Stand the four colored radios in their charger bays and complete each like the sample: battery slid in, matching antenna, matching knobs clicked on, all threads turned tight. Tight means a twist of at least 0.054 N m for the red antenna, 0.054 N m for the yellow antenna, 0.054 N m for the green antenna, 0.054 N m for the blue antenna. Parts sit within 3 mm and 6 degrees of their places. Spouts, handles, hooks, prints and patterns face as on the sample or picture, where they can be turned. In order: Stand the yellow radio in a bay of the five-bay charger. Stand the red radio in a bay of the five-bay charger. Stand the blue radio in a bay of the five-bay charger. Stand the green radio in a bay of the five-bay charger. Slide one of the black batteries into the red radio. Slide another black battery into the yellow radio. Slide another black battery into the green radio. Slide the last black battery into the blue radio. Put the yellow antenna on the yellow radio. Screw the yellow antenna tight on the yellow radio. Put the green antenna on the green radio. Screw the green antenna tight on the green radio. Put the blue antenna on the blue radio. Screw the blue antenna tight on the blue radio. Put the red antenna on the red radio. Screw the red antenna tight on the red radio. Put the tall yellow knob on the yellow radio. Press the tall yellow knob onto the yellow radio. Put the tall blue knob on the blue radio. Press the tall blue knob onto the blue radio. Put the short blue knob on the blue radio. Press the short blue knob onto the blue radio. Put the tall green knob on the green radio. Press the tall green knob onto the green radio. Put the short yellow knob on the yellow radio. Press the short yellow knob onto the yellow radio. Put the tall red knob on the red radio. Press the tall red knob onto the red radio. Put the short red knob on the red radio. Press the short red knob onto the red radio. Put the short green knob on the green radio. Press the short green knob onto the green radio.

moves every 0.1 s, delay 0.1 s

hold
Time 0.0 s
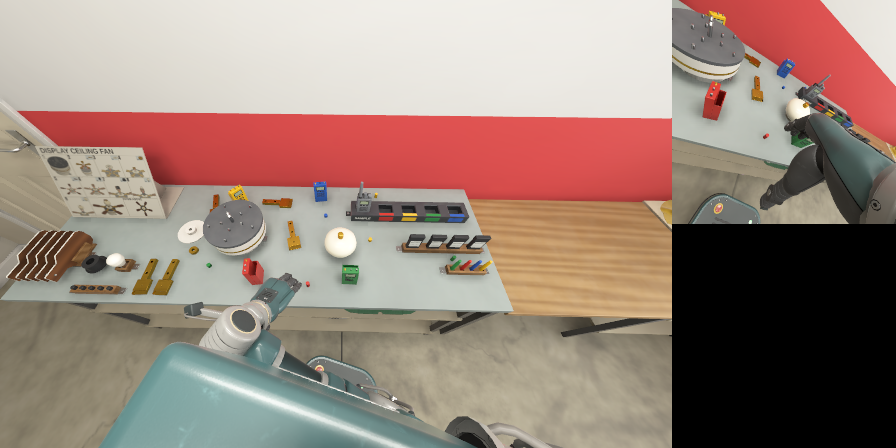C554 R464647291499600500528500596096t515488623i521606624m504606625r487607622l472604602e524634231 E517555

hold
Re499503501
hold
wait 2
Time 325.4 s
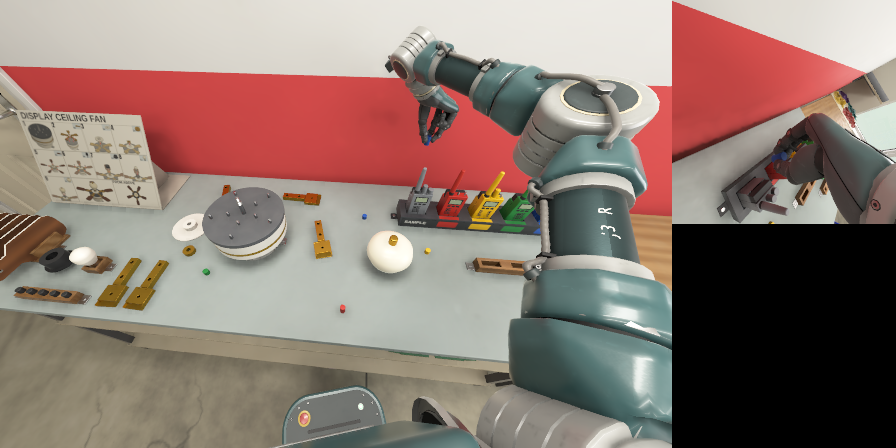C549 R565580399506599488591500542005t514535625i524555626m506556625r490542556l478542551e574534317 E491550

R500499499
hold
B500499499
B499494495
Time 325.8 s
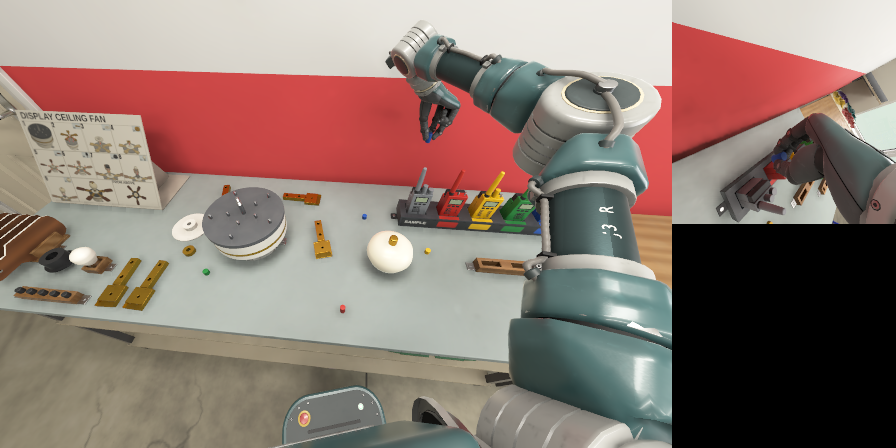C549 R565579399506599488591500542005t514535625i524555626m506556625r490542556l478542551e574533316 E491550

B498485486
B496474475
B494465465
B492459458
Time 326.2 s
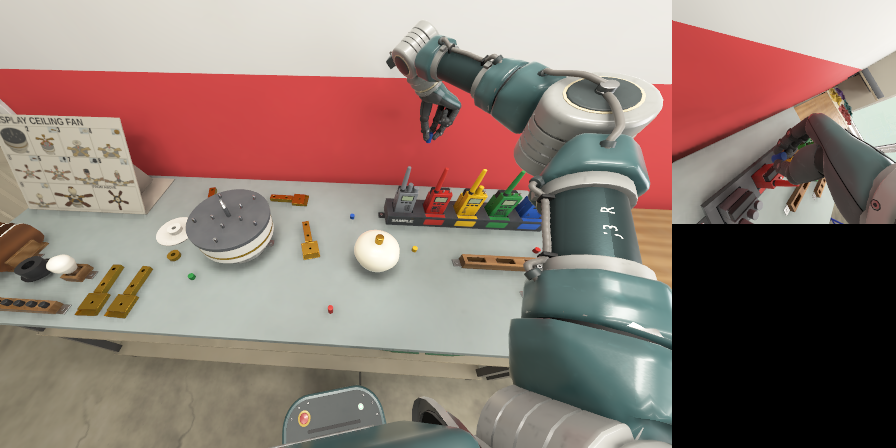C549 R566579399506599488591499542005t514535625i524555626m506556625r490542556l478542551e572533317 E491550

B491456455
B491455455
B492457458
B493463463
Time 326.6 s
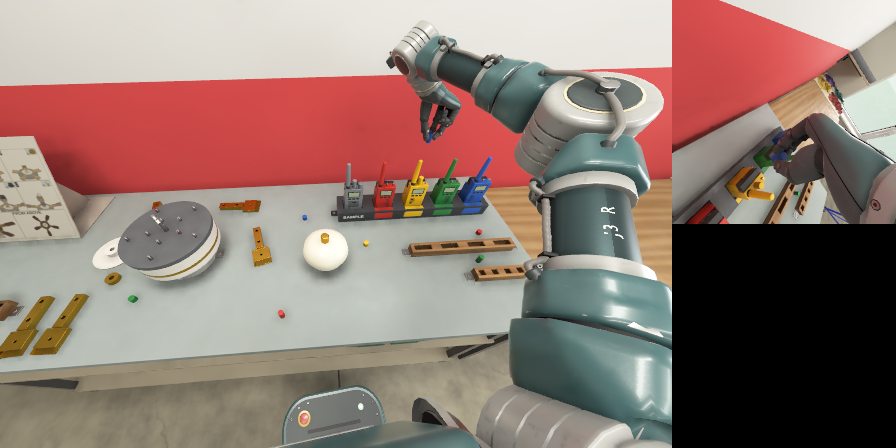C549 R566579398506599488591500542005t514535625i524555626m506556625r490542556l478542551e570533317 E491550

B494471470
B496480479
B498490490
hold
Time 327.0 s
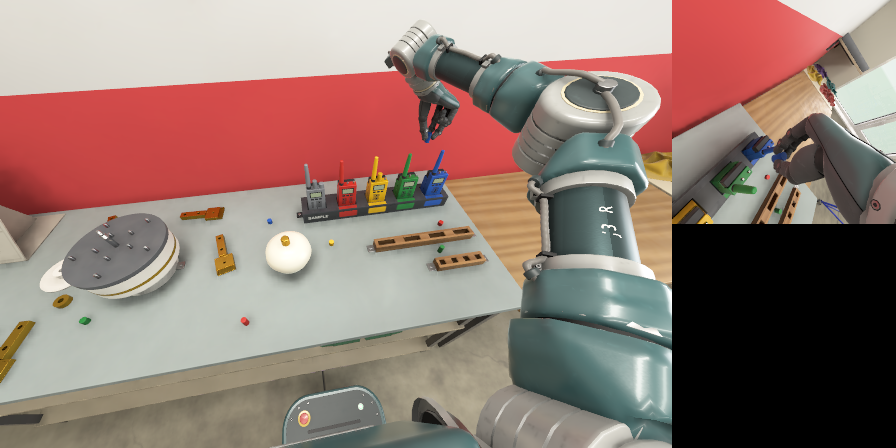C549 R565579399506599488591500542005t514535625i524555626m506556625r490542556l478542551e572533317 E491550

hold
hold
hold
hold
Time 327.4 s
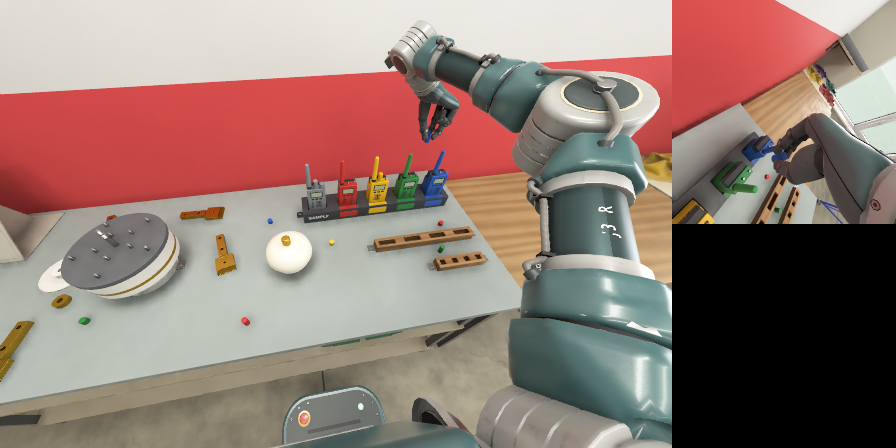C549 R565579399506599488591500542005t514535625i524555626m506556625r490542556l478542551e574533316 E491550

hold
hold
R498499498
hold
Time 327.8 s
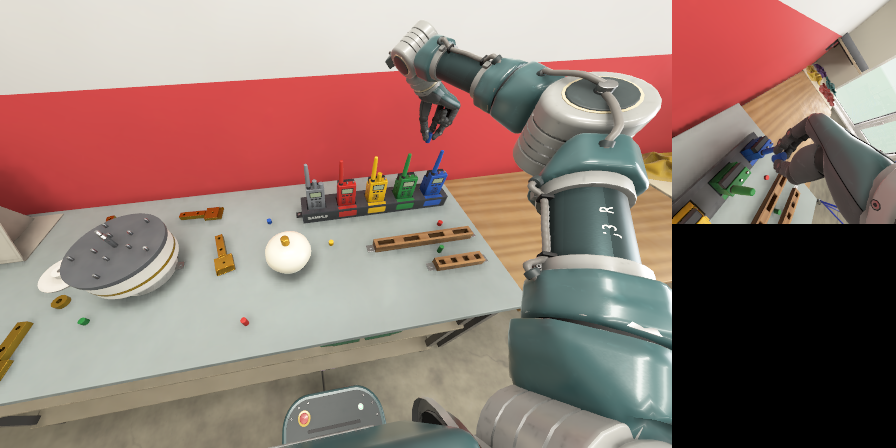C549 R565579399506599488591500542005t514535625i524555626m506556625r490542556l478542551e574533316 E491550

hold
R499486498501496500500
R500472498501491500500
R501455497502486501500
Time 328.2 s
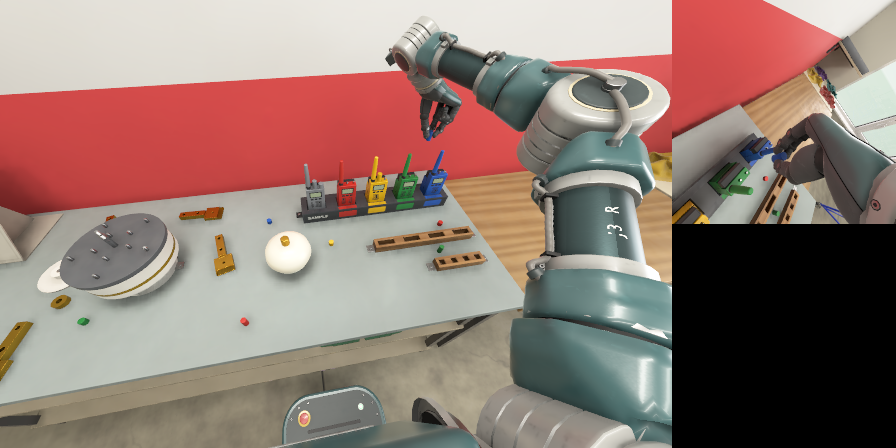C549 R565575398506599489589499546005t514535625i524555626m506556625r490542556l478542551e575532316 E491550

R504445498502483502500
R513440498502480502500e513478485
R524448499502479502500e517482483
R534483500503479502500
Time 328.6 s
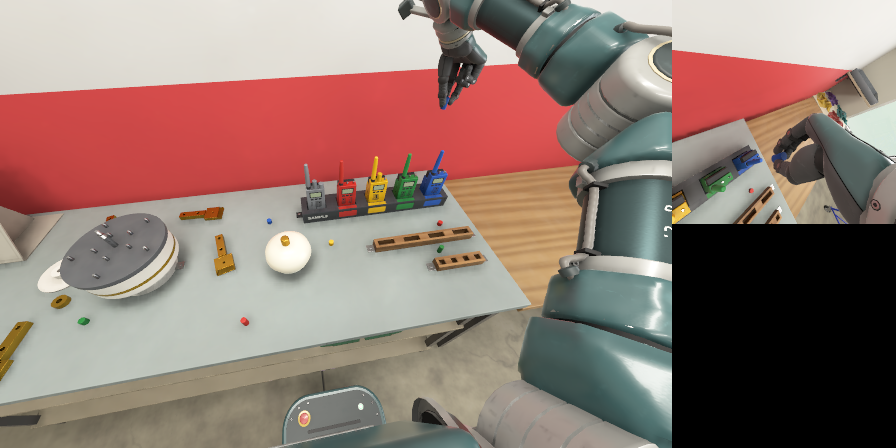C549 R570553399506600493574500567005t514535625i524555626m506556625r490542556l478542551e580524311 E491550

R538523500502479502500
R530552500502479502500t503514496m500494497r500501500
R517562500502479502500i499492497
R508566499502479502500t503516494i498491496m500493496e528531484
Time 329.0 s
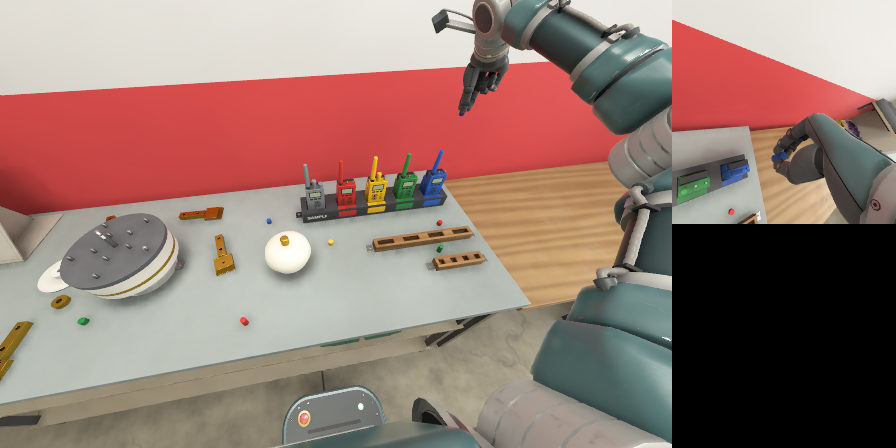C549 R583564400505600497550500587004t514536625i524555626m506556625r490543556l478542551e594529303 E491550

R504565499502479503500i498490496e522528486
R502561498501480503500e516528490
R502555498501483503500e511525493
R500542499501488502500e506517495
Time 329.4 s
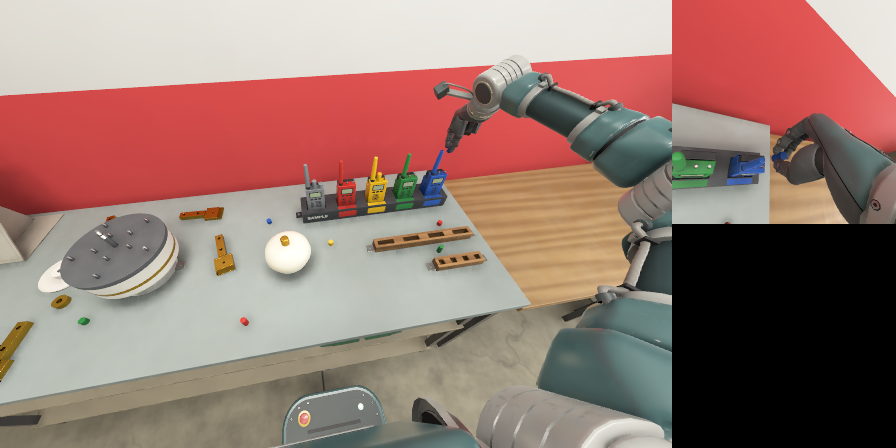C549 R585591400502600499522500597004t515536624i525555626m506556624r490543556l478542551e605542297 E491550

R499527499501494501500
R499512498t502513496i497492497m500494497
R499504498t502511497i497493498m500496498
R499499498500500500500
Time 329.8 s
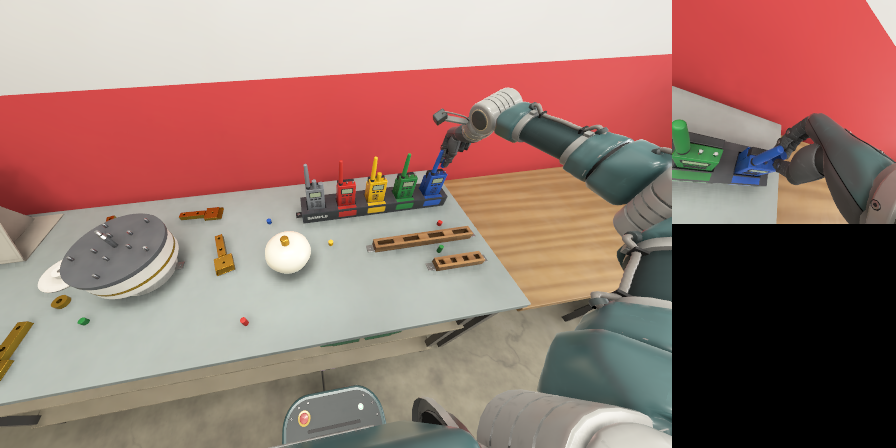C549 R585601400500600500514500599004t515536624i525555626m506556624r490543556l478542551e606547295 E491550

R499499499i498492497
hold
hold
hold
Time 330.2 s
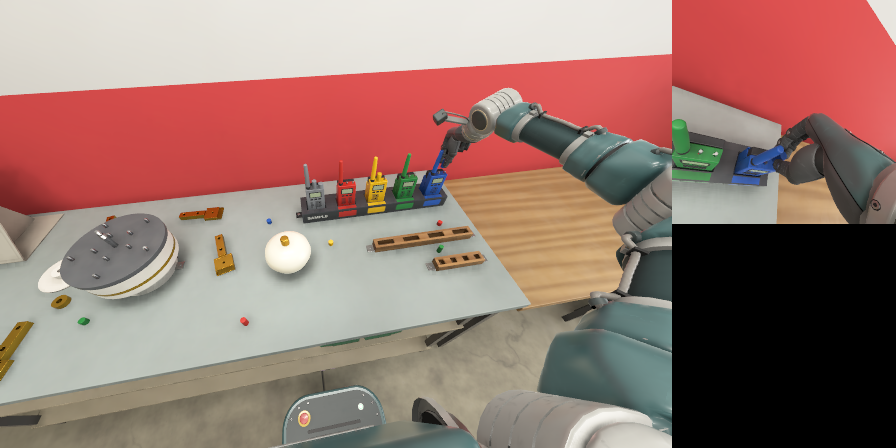C549 R585602400500600500514500599004t515536625i524555626m506556625r490543556l478542551e606547295 E491550

hold
hold
hold
R498499499
hold
hold
R499499498
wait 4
R497500497
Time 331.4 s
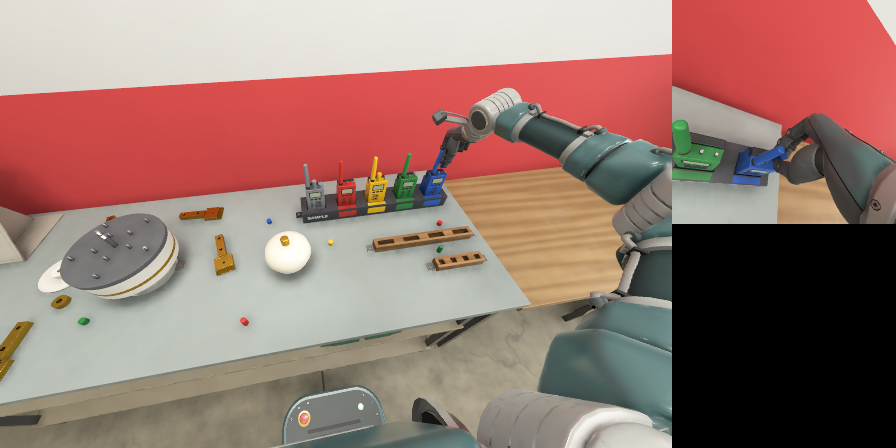C549 R585602400500600500514500599004t515536625i524555626m506556625r490543556l478542551e606547295 E491550

R495501495
R495503495
R496503496
R497504497
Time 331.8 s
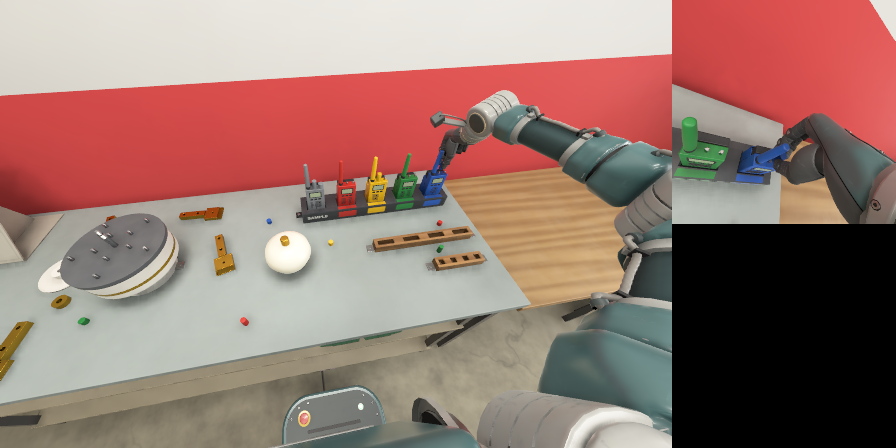C549 R583603399500600500514500599004t515536625i524555626m506556625r490543556l478542551e607547295 E491550

R499505498
R500505498
R499505499
hold
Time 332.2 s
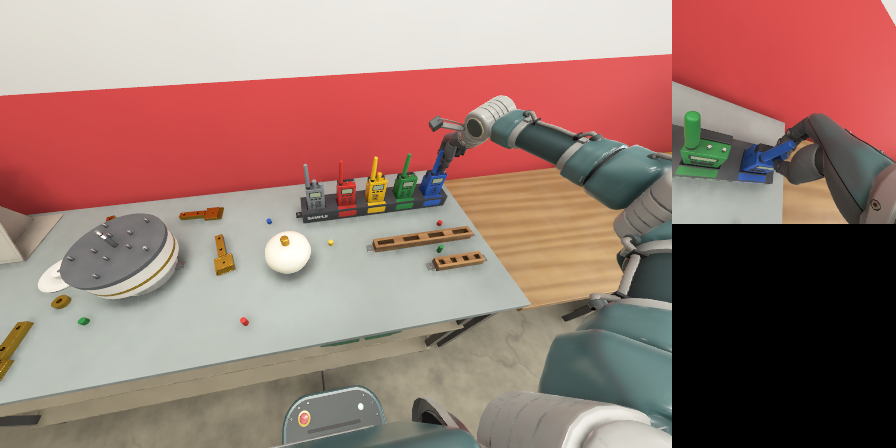C549 R583605398500600500514500599004t515536625i524555626m506556625r490543556l478542551e607548295 E491550

hold
hold
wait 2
R499501498
R499503498
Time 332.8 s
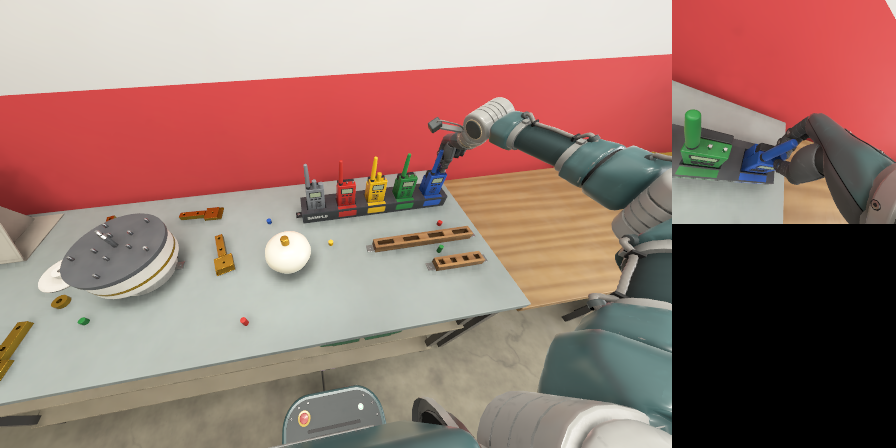C549 R583606398500600500514500599004t515536625i524555626m506556625r490543556l478542551e607548295 E491550

hold
hold
Rt502510497i498494498m499497499
Rt501503499i499498499m500499499
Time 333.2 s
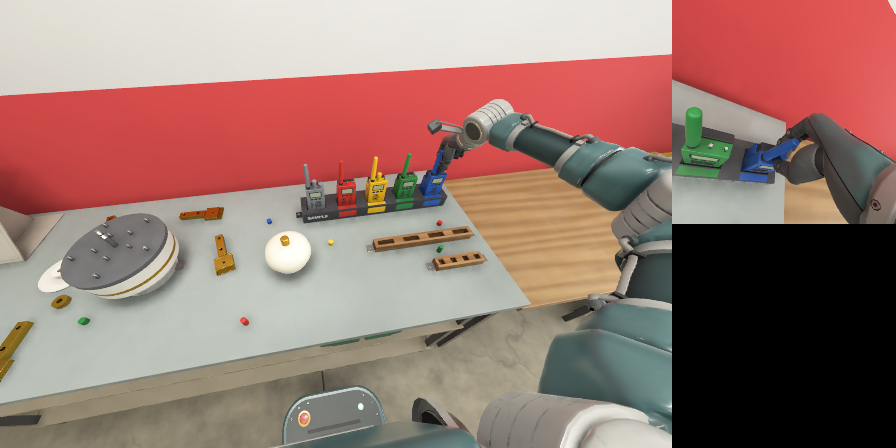C549 R583606398500600500514500599004t515536625i524555626m506556624r490543556l478542551e607548295 E491550

Rt500499500i500501500m500501500
R500500499t500499500i500501500
R500496499t500498500i500502500m500502500
R499492499t500498500i500502500m500503500
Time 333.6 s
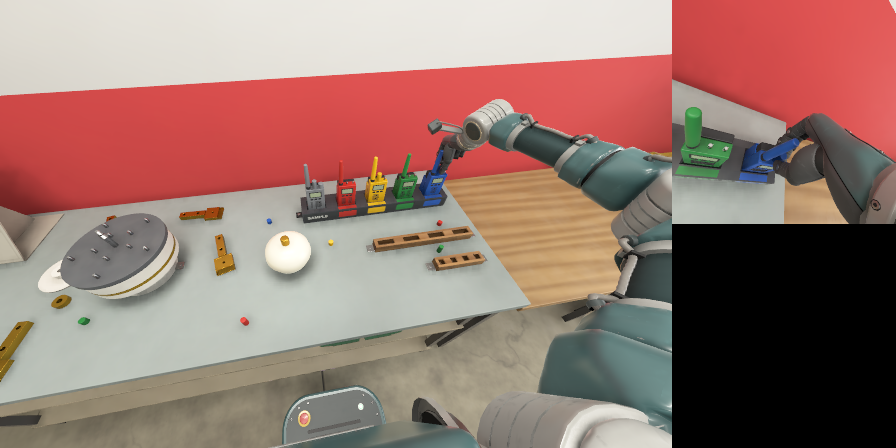C549 R583606398500600500514500599008t515534625i524557626m506557624r490543556l478542551e607549295 E491550

R499488499t500495499i500507499m500507500r500499501l500499501
R499486498t500493500i500510500m500508501r500500503
R499486500499500500500t500495500i499508500r500499504l501498505
R499489502498500500500r500497504l501499504
